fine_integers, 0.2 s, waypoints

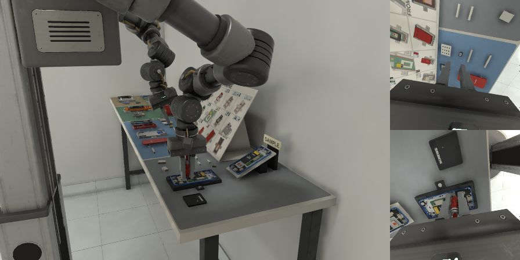R 313 17 41, 0 0 -100, -100 -1 0, 15. L 338 348 133, 35 5 -94, -94 1 -35, 22. Base. Camera 106 -773 430, 27 92 -29, 96 -28 0
31323,1713,4056,-22312,22104,-70,1475,33774,34794,13285,-20048,20079,-3041,2213,0,0,0

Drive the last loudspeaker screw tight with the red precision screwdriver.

31352,1668,3904,-8424,30269,-64,41,33829,34765,13294,-20051,20084,-3038,2213,0,1,12
